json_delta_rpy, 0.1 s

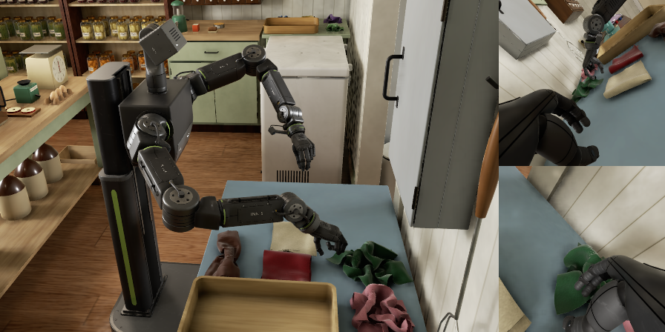R 624 -344 801, 10 2 -99, 98 17 10, 34, tips 13 16 104, 20 63 105, 5 62 105, -8 34 56, -18 33 50. L 533 19 877, 14 -28 -95, -42 85 -31, 25, tips 13 -21 104, 20 -58 105, 5 -58 105, -9 -34 55, -18 -33 50. Base. Camera 561 -1469 1675, -13 87 -47, 99 13 -3

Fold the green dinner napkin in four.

{"right": {"position": {"x": 0.0, "y": 0.1, "z": -2.6}, "rotation": {"roll": -0.1, "pitch": 0.4, "yaw": -1.4}}, "left": {"grip": 0.32}}
